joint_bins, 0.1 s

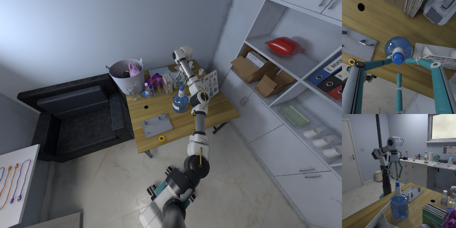R joints 103 56 -74 43 75 -111 102, 567 -687 385, 0 0 -100, -45 -89 0, 43, tips 0 -28 200, 24 14 199, -24 14 199. Torso joints 363. Base. Head -43 57. Camera 53 -60 1125, 39 -36 -85, -68 -73 0

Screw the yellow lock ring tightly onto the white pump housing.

128 128 128 129 128 128 129 63 128 128 128 128 128 128 128 128 128 128 116 118 132 128 128
